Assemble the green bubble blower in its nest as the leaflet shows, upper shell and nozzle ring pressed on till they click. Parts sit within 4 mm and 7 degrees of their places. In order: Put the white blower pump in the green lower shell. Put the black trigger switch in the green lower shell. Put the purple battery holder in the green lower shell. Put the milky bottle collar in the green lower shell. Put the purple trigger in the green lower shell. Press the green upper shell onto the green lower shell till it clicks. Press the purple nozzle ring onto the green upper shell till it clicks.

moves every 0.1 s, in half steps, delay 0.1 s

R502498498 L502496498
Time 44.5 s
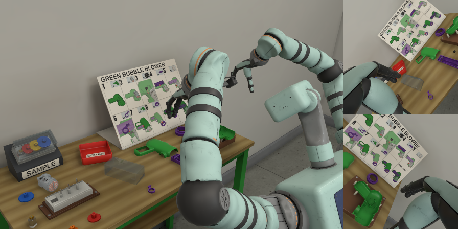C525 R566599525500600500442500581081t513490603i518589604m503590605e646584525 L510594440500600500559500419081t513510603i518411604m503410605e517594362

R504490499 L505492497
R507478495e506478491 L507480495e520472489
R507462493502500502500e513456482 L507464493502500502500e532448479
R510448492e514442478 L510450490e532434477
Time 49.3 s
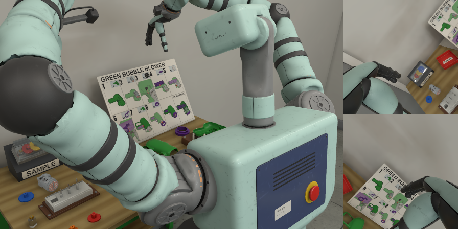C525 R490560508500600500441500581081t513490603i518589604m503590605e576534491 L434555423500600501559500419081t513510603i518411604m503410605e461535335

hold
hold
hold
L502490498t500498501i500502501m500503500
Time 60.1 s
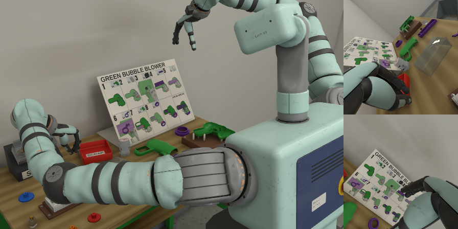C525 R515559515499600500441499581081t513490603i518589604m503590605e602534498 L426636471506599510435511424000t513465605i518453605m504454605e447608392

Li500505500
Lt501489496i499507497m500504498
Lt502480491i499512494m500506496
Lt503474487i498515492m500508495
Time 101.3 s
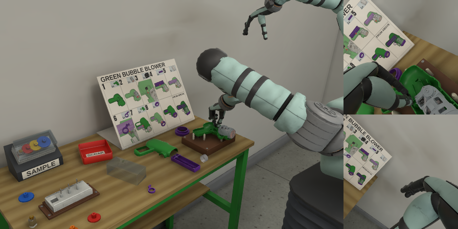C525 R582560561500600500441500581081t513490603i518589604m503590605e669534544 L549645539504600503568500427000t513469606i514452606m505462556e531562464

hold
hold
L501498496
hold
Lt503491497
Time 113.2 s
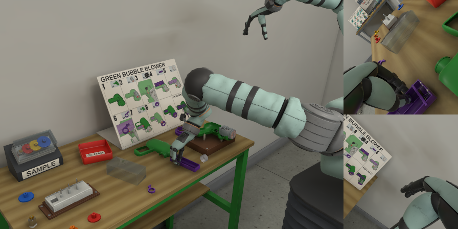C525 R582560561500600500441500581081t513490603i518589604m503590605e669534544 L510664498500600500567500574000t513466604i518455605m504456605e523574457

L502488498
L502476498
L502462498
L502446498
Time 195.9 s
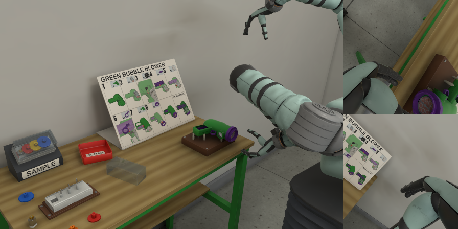C525 R582560561500600500441500581081t513490603i518589604m503590605e669535544 L576653517432499574519403517071t512503604i518419606m503419605e560581492

hold
hold
hold
hold
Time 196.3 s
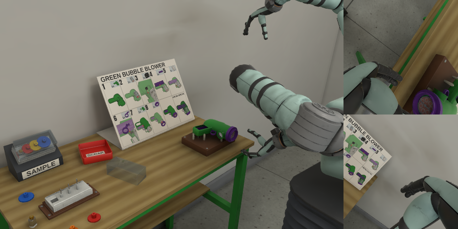C525 R582560561500600500441500581081t513490603i518589604m503590605e669535544 L576653517432499574519403517071t512503604i518419606m503419605e560581492

done
